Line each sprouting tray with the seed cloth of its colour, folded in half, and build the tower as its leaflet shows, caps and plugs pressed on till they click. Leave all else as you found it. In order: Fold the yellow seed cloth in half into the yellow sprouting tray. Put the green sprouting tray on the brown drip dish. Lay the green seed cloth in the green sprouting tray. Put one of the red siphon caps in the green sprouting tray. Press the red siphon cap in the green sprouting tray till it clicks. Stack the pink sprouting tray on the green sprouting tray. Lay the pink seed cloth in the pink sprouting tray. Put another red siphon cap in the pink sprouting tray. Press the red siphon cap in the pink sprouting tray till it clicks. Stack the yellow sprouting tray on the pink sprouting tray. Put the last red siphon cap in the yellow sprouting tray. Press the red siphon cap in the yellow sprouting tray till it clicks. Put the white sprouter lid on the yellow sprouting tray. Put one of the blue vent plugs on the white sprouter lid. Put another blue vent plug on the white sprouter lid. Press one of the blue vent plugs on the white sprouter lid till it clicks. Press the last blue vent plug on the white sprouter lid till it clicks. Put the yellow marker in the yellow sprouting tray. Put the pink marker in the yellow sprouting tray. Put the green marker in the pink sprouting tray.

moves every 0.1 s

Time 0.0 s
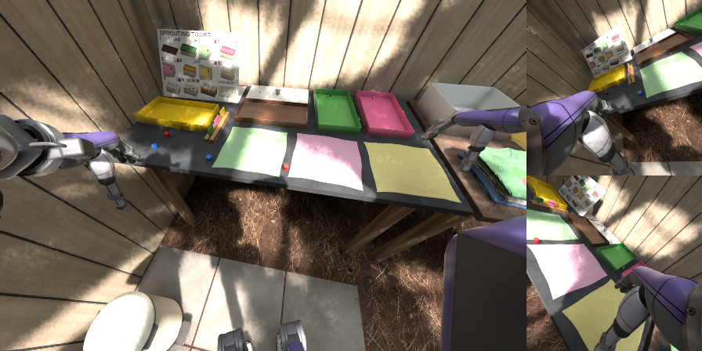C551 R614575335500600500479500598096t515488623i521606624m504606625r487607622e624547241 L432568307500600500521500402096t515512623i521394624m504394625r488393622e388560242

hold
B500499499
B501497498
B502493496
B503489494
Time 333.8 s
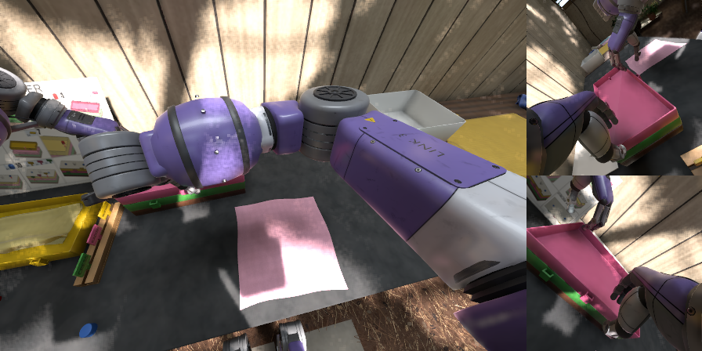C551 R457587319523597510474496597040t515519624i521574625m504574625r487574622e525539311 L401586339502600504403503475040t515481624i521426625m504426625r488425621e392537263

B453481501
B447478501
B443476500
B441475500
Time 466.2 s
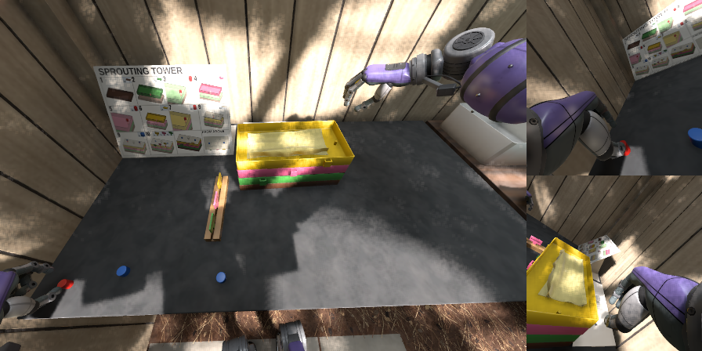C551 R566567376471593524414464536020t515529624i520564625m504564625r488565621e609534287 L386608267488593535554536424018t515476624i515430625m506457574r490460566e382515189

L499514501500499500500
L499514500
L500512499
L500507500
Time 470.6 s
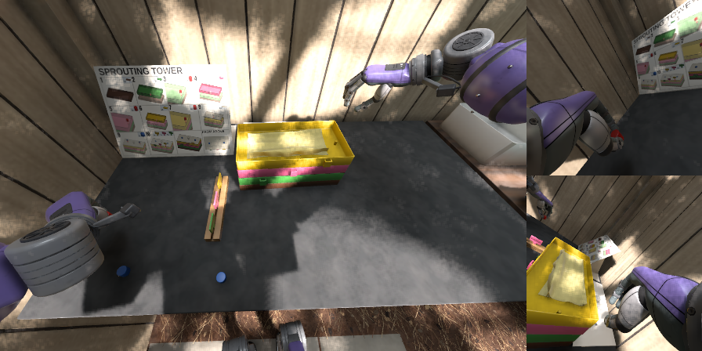C551 R566567376471593524414464536020t515529624i520564625m504564625r488565621e609534287 L408593301478593529576535445005t515468624i516441625m506455564r489458556e378543229

L531488524500505500500
L531488523500505500500
L532487524500505500500
L531488524500505500500e516505536
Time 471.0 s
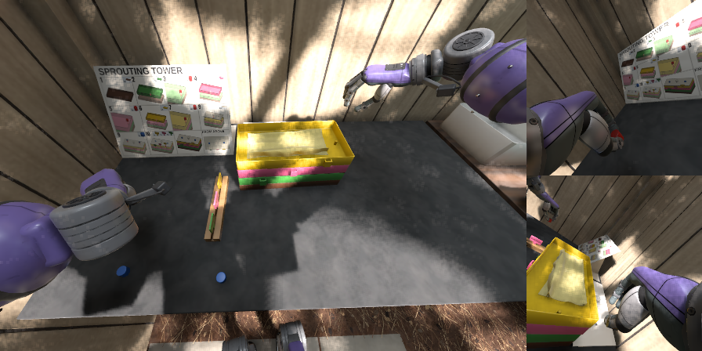C551 R566567376471593524414464536020t515529624i520564625m504564625r488565621e609534286 L420589310480593530572535440005t515468624i516441625m506455564r489458556e384548244

L532488524500505500500e518503537
L531488524500504500500e520503535
L532487524501504500500e522503534
L533489520501503500500e524501533
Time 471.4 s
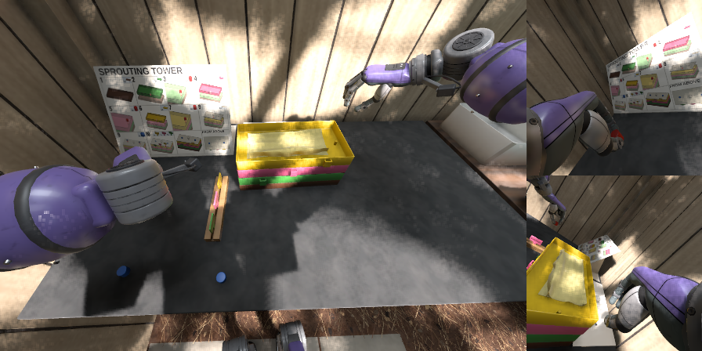C551 R566567376471593524414464536020t515529624i520564625m504564625r488565621e609534286 L435583322482593532567536435005t515468624i516441625m506455564r489458556e392550260

R500500500 L536491518500502499500e525488537
L536491517e525470539
L535490516500501500500e528465537
L535490515e530471532
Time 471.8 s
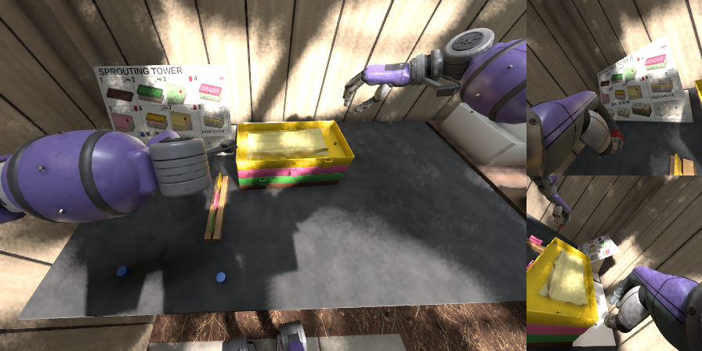C551 R566567376471593524414464536020t515529624i520564625m504564625r488565621e609534287 L451579329483593532566535434005t515468624i516441625m506455564r489458556e404540276

L536491515500501500500e533478528
L537491516e535483525
L537490517500501500500e534486521
L536491516500502500500e534483518
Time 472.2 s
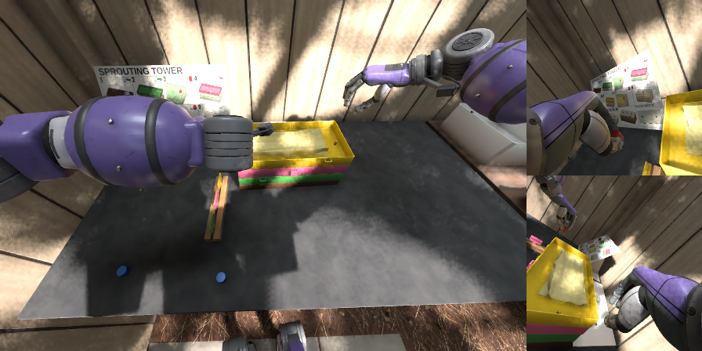C551 R566567376471593524414464536020t515529624i520564625m504564625r488565621e609534287 L467575336482593532565536433005t515468624i516441625m506455564r489458556e419532287

L533491514e533479515
L521494509e521485509
L507498503
hold
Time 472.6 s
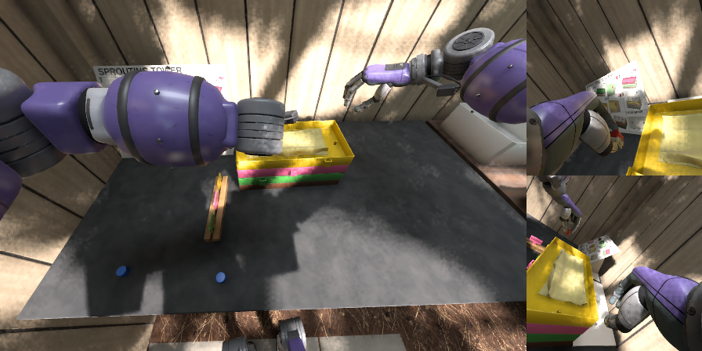C551 R566567376471593524414464536020t515529624i520564625m504564625r488565621e609534286 L476572341483593533564536432005t515468624i516441625m506455564r489458556e428526292

hold
hold
B500496497
B500489491
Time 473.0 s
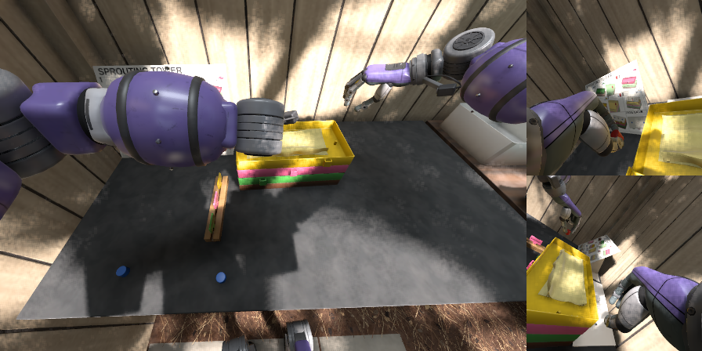C551 R566567376471593524414464536020t515529624i520564625m504564625r488565621e610534286 L476572340483593533564536432005t515468624i516441625m506455564r489458556e428526292

B500481485
B501474481
B501470477
B500468475
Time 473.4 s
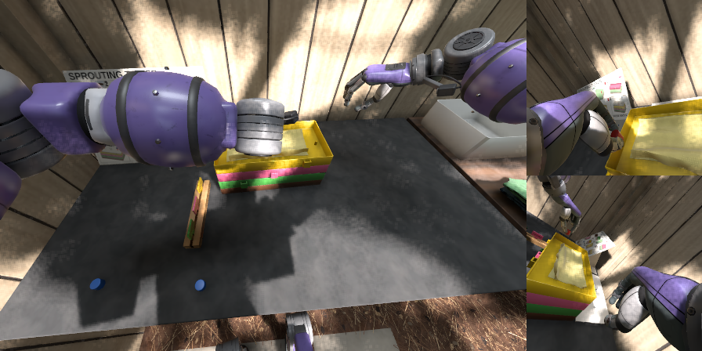C551 R566567376471593524414464536020t515529624i520564625m504564625r488565621e612534286 L476572340483593533564536432005t515468624i516441625m506455564r489458556e430526293

B500468475
B500471478
B501476481
B501482486
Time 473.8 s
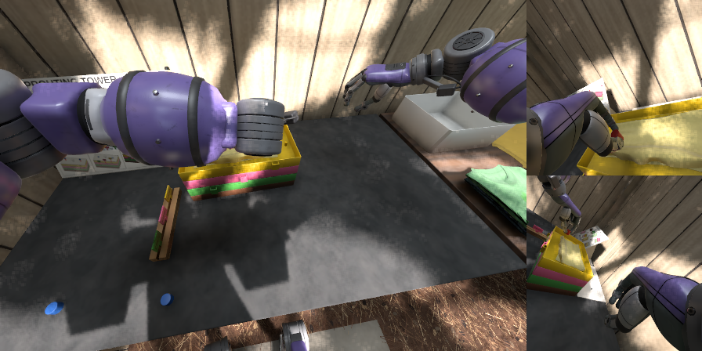C551 R566567376471593524414464536020t515529624i520564625m504564625r488565621e609534286 L476572340483593533564536432005t515468624i516441625m506455564r489458556e427526291

B500490492
hold
hold
hold
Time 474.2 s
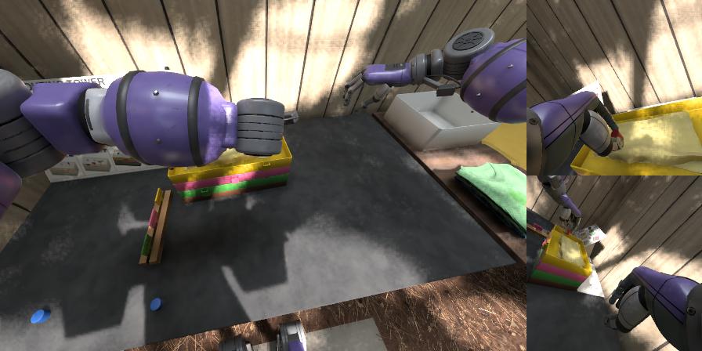C551 R566567376471593524414464536020t515529624i520564625m504564625r488565621e609534287 L476572340483593533564536432005t515468624i516441625m506455564r489458556e428526292

hold
hold
hold
hold
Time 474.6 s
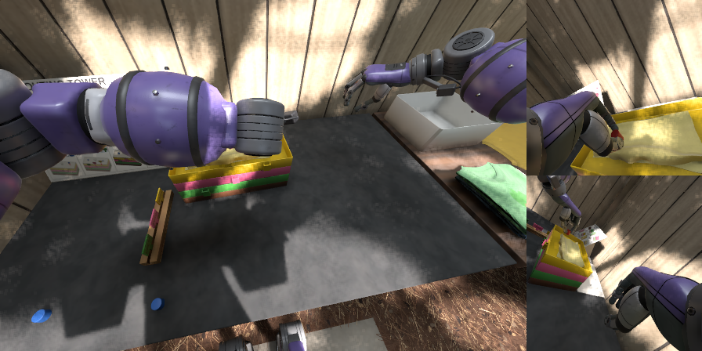C551 R566567376471593524414464536020t515529624i520564625m504564625r488565621e609534287 L476572340483593533564536432005t515468624i516441625m506455564r489458556e428526291

hold
hold
L513501507e516492505
L526502514e528489508
L531501516t503483495i502514495m500500499r500499499e532495508
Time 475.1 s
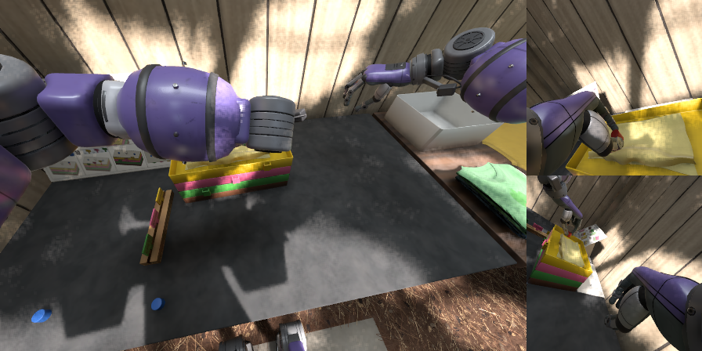C551 R566567376471593524414464536020t515529624i520564625m504564625r488565621e609534287 L481573343483593533564536432005t515468624i516441625m506455564r489458556e434524293

L531501516e533502507
L530502516e531503505
L531501517e533509504
L530502516e531515502
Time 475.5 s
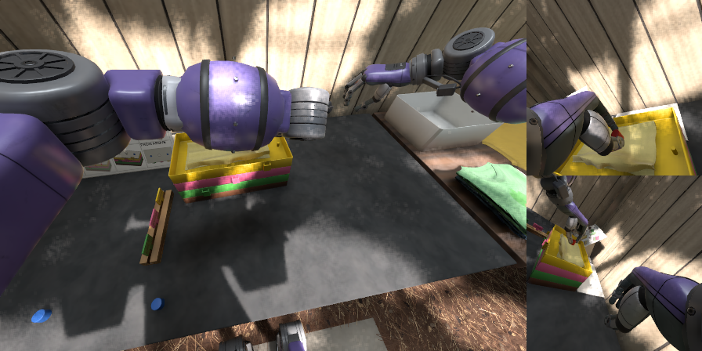C551 R566567376471593524414464536020t515529624i520564625m504564625r488565621e609534286 L493573350483593533564536432005t517468624i516441625m506455563r489457555e448526296

L529503515
L523505512e525512499
L517507507e516515498
L512508505
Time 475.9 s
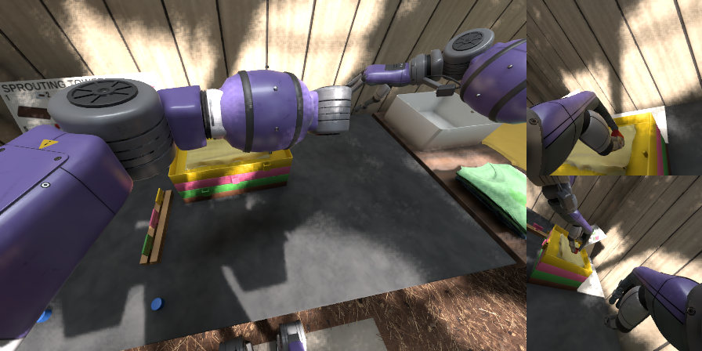C551 R566567376471593524414464536020t515529624i520564625m504564625r488565621e609534287 L505575356483593532564535432005t517468624i516441625m506455563r489457555e459532296

L512509504
L513509505t500484494
L512508504
L507505503e508508498
